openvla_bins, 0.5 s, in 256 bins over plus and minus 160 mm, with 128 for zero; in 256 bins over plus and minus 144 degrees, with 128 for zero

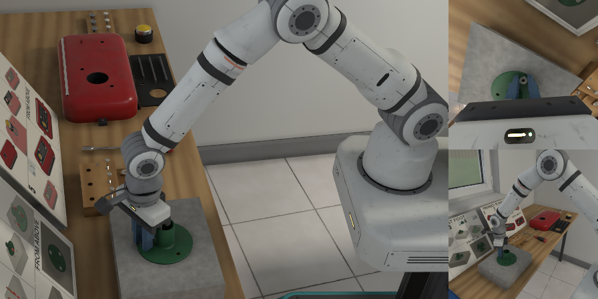R -164 184 1323, -8 78 62, -71 -48 52, 17. Base. Camera 1065, 7 -78 -63

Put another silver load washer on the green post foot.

128 125 125 128 128 128 74 128 128 128
